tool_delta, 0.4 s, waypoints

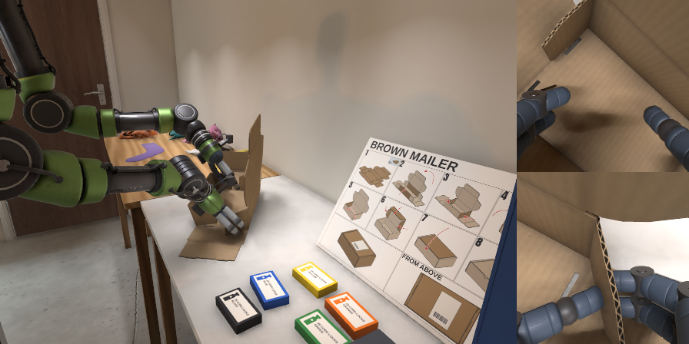R -58 420 769, 61 78 16, 38 -11 -92, 0, tips 0 -7 126, 12 7 130, -12 6 131. L -90 353 941, 45 88 16, 45 -7 -89, 71, tips 0 45 146, 12 -36 146, -12 -49 146. Base. Camera 1222, 0 32 95, 100 1 0

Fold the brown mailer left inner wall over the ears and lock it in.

R496501502499500499500t500513492i500487494m500486490 L485506539497492501500t500500500i500493500m500505500 B500500500
